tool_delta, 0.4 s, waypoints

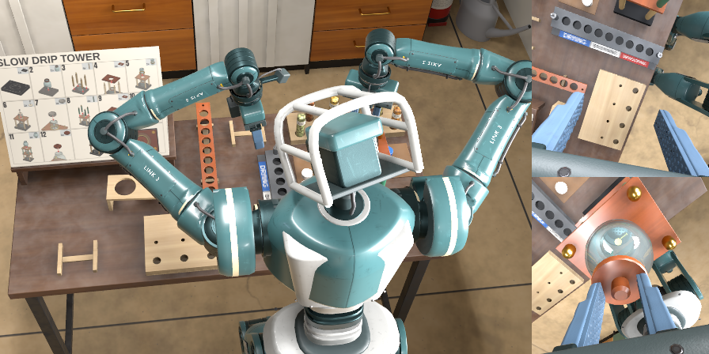R 259 1301 1102, -5 99 -15, 94 0 -33, 33. L 10 1294 1067, 14 99 3, 23 0 -97, 72. Base. Camera 1708, 2 81 59, 100 -3 0

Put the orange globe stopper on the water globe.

R504510468 L500500500
